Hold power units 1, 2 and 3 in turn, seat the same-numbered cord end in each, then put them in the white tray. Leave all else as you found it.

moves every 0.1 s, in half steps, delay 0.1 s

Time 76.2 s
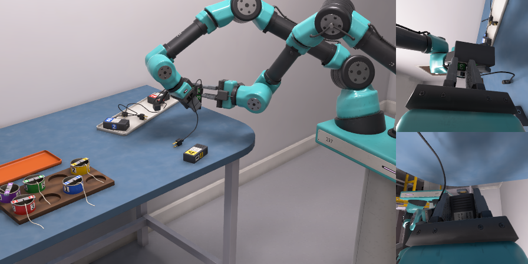C524 R498690729555580525447510584045 L508675726408500539491597479020

hold
hold
L500500500
L499500502498500501510
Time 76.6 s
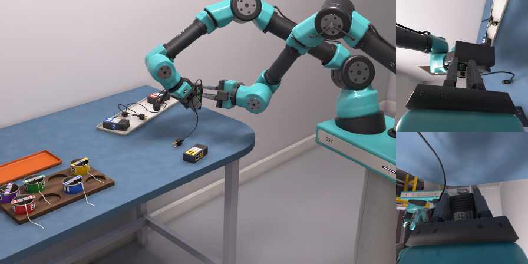C524 R498690729555580525447510584045 L508675726408500539492598480020

hold
hold
hold
L502500499
L508500493
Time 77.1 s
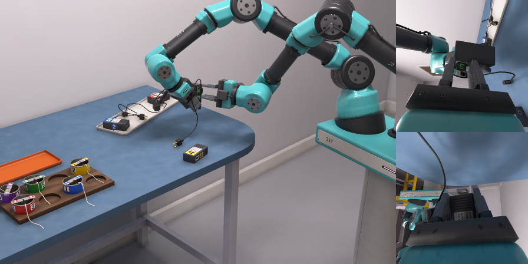C524 R498690729555580525447510584045 L508675726408500539491597479030

R500498500 L517500487
R492490500501502502500 L531498478
R478478502502504506500 L544496466499498498500
R460458506503506516500 L554498444498498494500
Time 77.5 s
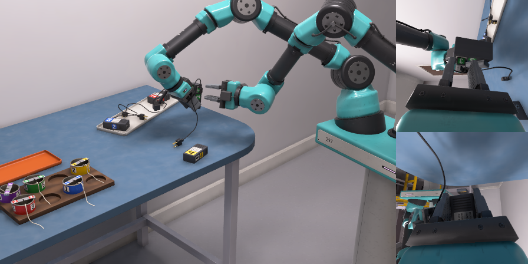C524 R497689729555580525447510584045 L512674724408500539491597479030

R442440507503508524500 L560498426496498493500
R432430510502512529500 L557498417496496493500
R429426513503514532500 L553500411495494491540
R431422512504514534500 L550500408492496488540
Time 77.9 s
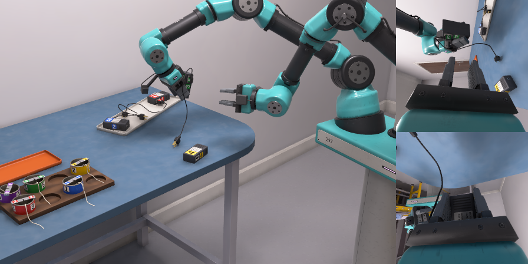C524 R486677731543587523452500588045 L525674708407506537497597476030

R431422512502514535500 L548500407492496488540
R431424514502514535500 L546500407492494488540
R434424517502514535500 L545500405492494488540
R438432531503514532500 L544500403494494487532
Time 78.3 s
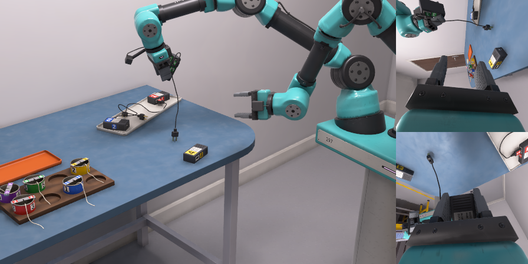C524 R470660734521595521464488592045 L536674688407516533506596471062

R441444547503514532500 L543500406494494487500
R443458567504516534500 L543500404492494488500
R447470582503516532500 L541500407492494486500
R448476592501518533500 L542500402492494486500
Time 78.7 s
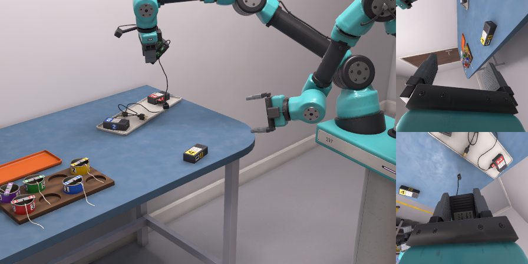C524 R457648744499598522479478595045 L545674667407526527516593467094

R450476592501518533500 L543500404492494488500
R452474593501516533500 L542500402494494485500
R455476595503516532500 L540500403492494486500
R457476594503516532500 L540500401492494486500
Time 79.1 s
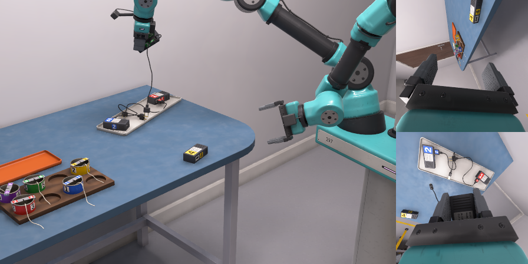C524 R446642764478595524497474597045 L555674646410537522528588463094

R459478593501516531500 L540502403492492486500
R463478592500516529500 L542500402492492486500
R464480590500514527500 L540500403492494486500
R467488581500514527500 L541500400492494486500
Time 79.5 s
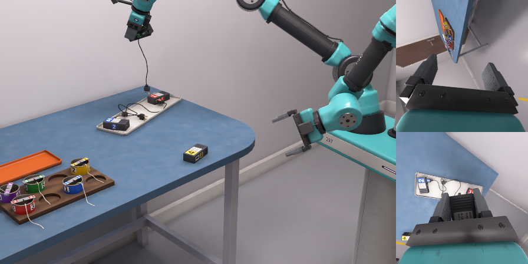C524 R437637784461587529515475596045 L564674624413548514539582459094

R474502566499512523500 L541500405494494485500
R483524541499510519500 L540498401492492486500
R493546512498508515500 L538500401492492486500
R502560493497508511500 L540500403492494486500
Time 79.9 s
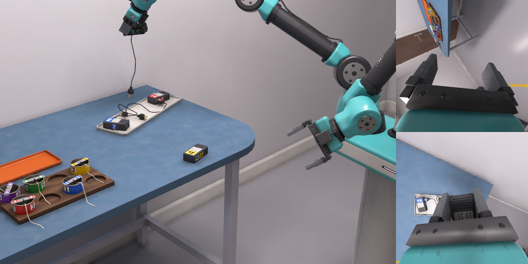C524 R431638798449579533527479594045 L573674602419558507549575456094

R506568486497506509500 L541498400492494486500
R505574482496506507500 L540500401492492486500
R505572482495506506500 L537500408492492486500
R505576482495506504500 L528500425493494490500
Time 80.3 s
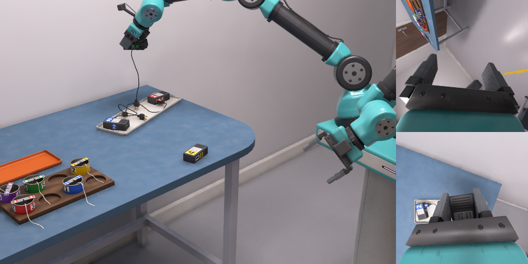C524 R432652796444576533533484593045 L582674581425566500559567454094

R505576482494506502500 L520500448496496493500
R505576482496506501500 L509498474
R506572484497506503500
R506576484495506504500
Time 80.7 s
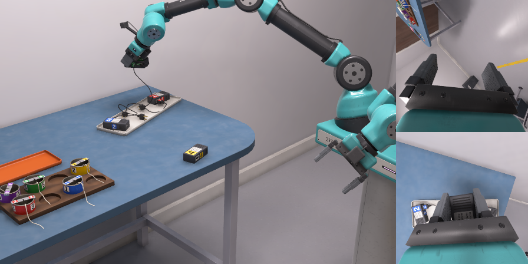C524 R433669792443575533538488592045 L587674569429571496564561454094

R505574482495506504500
R505574482495506504500
R505574482495506504500
R506572484493508506500
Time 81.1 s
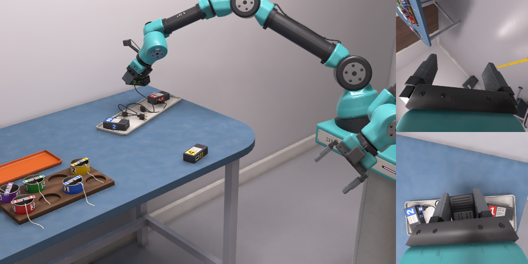C524 R434686788442575533542493590045 L587674569429570495564561454094

R506568484496508507500
R505540490497504505500
hold
hold
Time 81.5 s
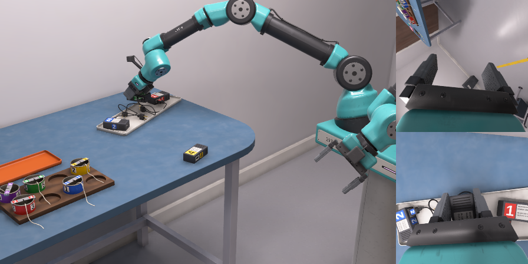C524 R434699785440573533546498589045 L587674569429570495564561454094

hold
R515492500
R534486501
R556476500
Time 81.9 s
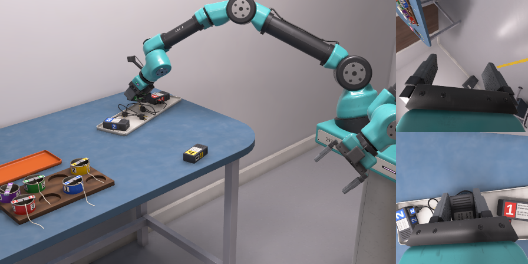C524 R436699785440573533546498589045 L587674569429570495564561454094

R573472499
R581468499
R577472500
R563476500
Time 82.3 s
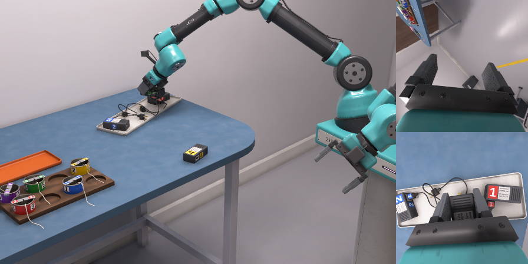C524 R450693785440573532546499589045 L587674569429570495564562454094

R542484500
R523492500
hold
hold
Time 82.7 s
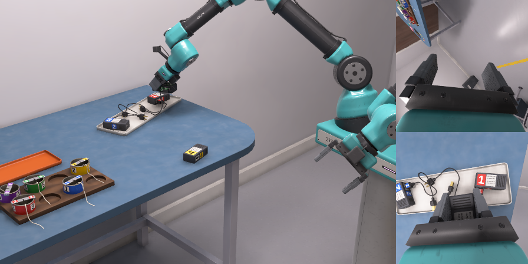C524 R460689784440573532546499589045 L587674569429570495564562454094

hold
R492504507500506500500
R479510514500512500500
R465518523501518502500
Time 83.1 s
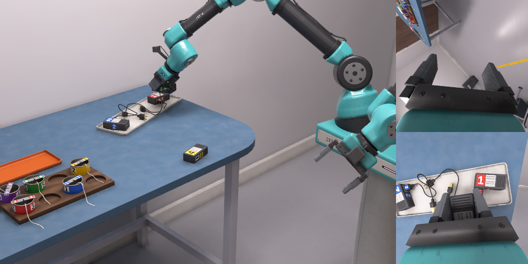C524 R459690785441573534549499587045 L587674569429570495564561454094

R454524528499522504500
R451534531499524504500
R457538530499522504500
R466540520501518502500
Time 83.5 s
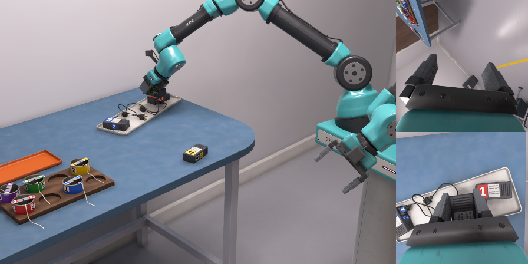C524 R449696792446572543563500578045 L587674569429570495564561454094

R479540513501512502500
R489536505
R496534501
R499526498
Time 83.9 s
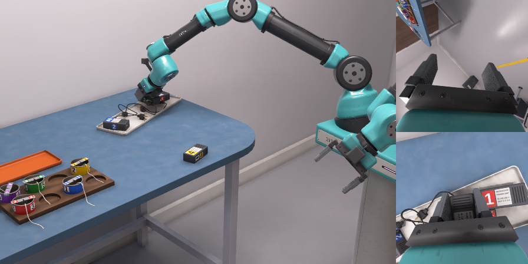C524 R445705794448571547568501573045 L587674569429570495564561454094

R499524498
R498516492
R494512485
R487512477
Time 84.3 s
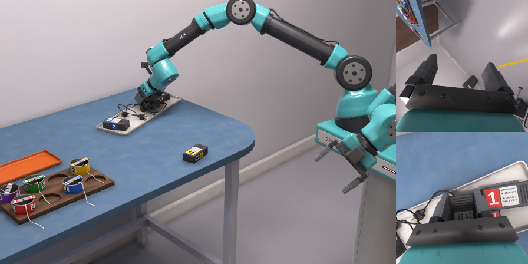C524 R445708793448572546568502573045 L587674569429570496564562454094

R481512470
R478512467
R478514467
R481514470
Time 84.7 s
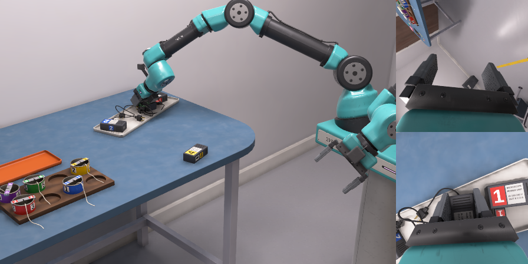C524 R441708788448572546568502573045 L587674569429570495564562454094

R486516473
R490520480
R495524489
hold
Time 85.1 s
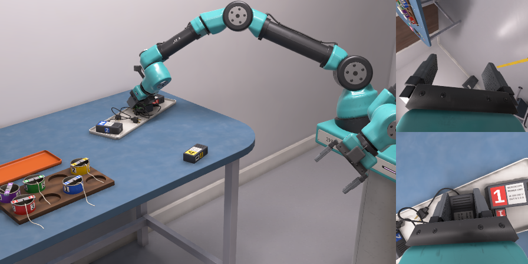C524 R438708783448572546568503573045 L587674569429570495564562454094

hold
R499520498
hold
R499520498
hold
R499514498
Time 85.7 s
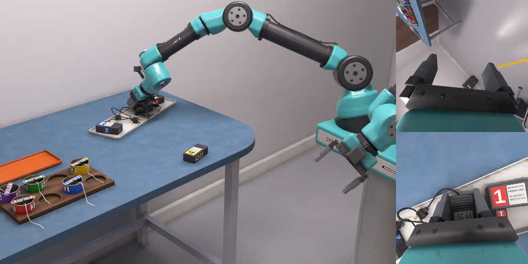C524 R438709783448572545568503573045 L587674569429570495564562454094

R502510499
R504510507
R509510516
R516510525
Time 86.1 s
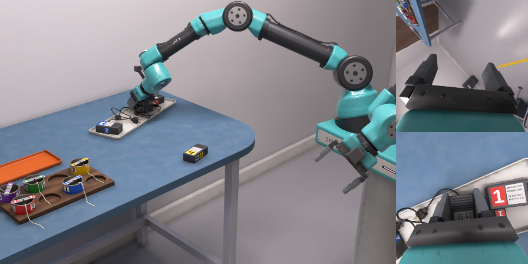C524 R439708783448572546568503573045 L587674569429570495564562454094

R517512528 L500500500
R514500525
R513500523
R512498519
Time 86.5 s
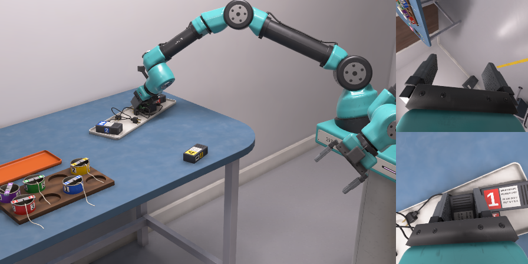C524 R442710789448571547568501573045 L587674569429570496564562454094

R508500512
R504500505
hold
R501498502
hold
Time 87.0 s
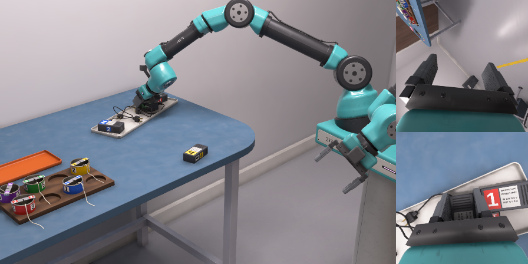C524 R443710791448571547568502573045 L587674569429570495564562454094

hold
hold
R499500496503500503500
R498502494506500507500
R496504495506500505500
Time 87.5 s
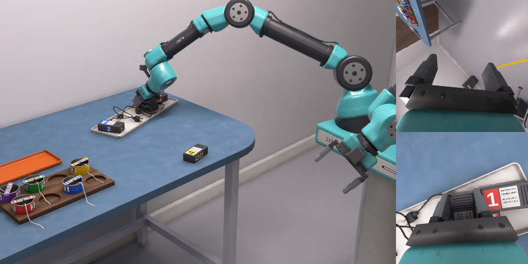C524 R443710792448571547568502573045 L587674569429570495564561454094

R496506495502500501500
L498500501
R499508498
hold
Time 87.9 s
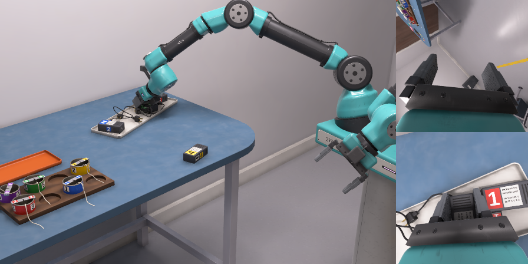C524 R443710791446568550568501573045 L587674569429570495564562454094

hold
R499508498500500500510
R499508498500500500507
L500502500
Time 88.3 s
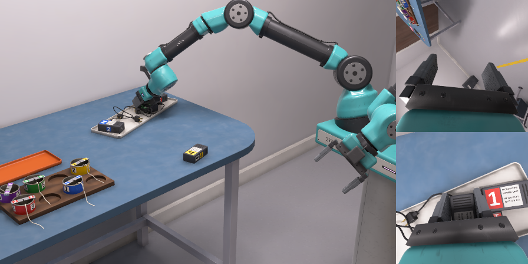C524 R443710791445568549568502573051 L587674569429570495564562454094

R500506500
R499504498 L500500500
R501494498
R505480494
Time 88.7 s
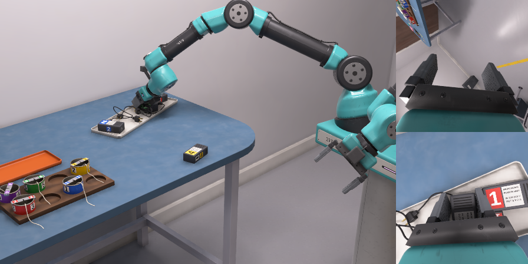C524 R443710790446568549568502573052 L587674569429570495564561454094

R510460491
R517444487
R533434478
R554430470500500500540
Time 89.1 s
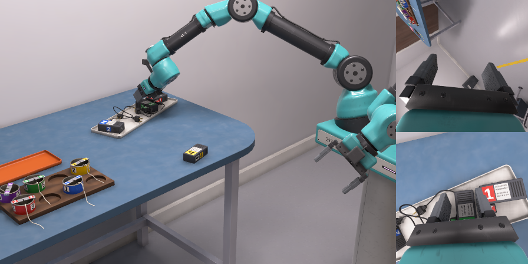C524 R446700788445568549568502573052 L587674569429570495564561454094

R570440463500500500540
R579454458499500498539
R584464454
R583470455
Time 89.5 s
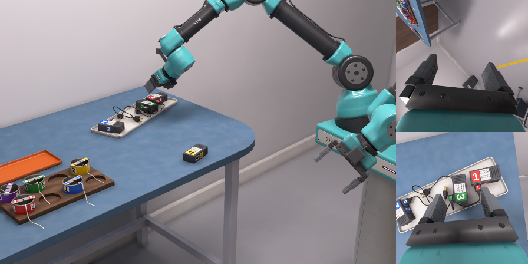C524 R461688779445568549568502574078 L587674569429570495564562454094

R566478464
R545488476
R522496489
hold
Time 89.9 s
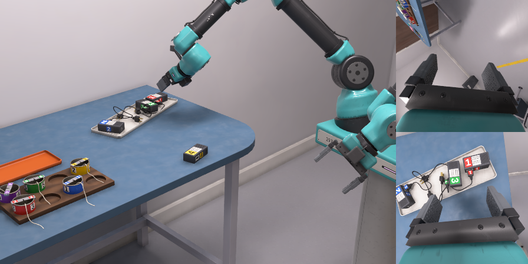C524 R474684772445568549568502573094 L587674569429570495564562454094

R502502499
hold
hold
hold
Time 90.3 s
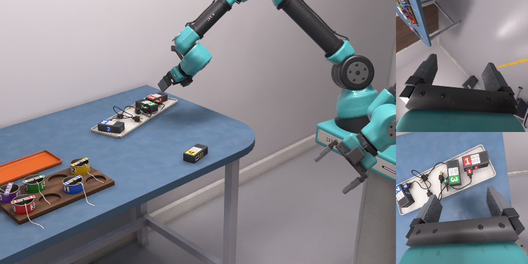C524 R475684772445568549568502573094 L587674569429570495564561454094

hold
hold
hold
hold
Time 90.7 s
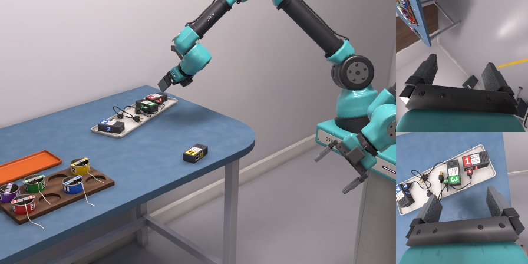C524 R475684772445568549568502573094 L587674569429570495564561454094

hold
hold
hold
hold
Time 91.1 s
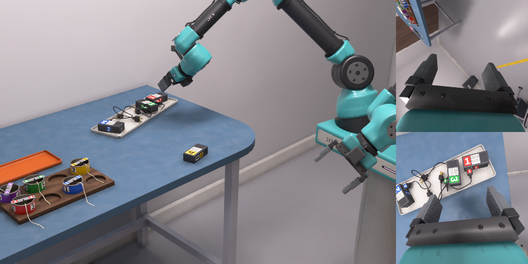C524 R475684772445568549568502573094 L587674569429570495564561454094

done
